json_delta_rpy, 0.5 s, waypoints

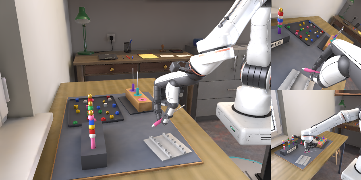R 519 276 80, 15 3 -99, 46 -88 4, 0, tips 21 51 176, 23 79 178, 9 62 92, -14 59 81, -31 59 74. Base. Camera 623 981 427, -2 -94 -33, -100 2 0

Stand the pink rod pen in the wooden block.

{"arm": {"position": {"x": 18.6, "y": -64.5, "z": 12.9}, "rotation": {"roll": -11.4, "pitch": 17.2, "yaw": 1.8}, "thumb": {"thumb_x": 1.1, "thumb_y": 10.3, "thumb_z": -2.8}, "index": {"index_x": 2.0, "index_y": -8.1, "index_z": -2.8}, "middle": {"middle_x": 0.0, "middle_y": 1.8, "middle_z": -2.4}, "ring": {"ring_x": -0.6, "ring_y": 3.2, "ring_z": -1.9}, "little": {"little_x": 0.2, "little_y": 0.7, "little_z": -1.2}}, "base": {"forward": -0.1, "left": 0.0, "turn_left": 0.0}}
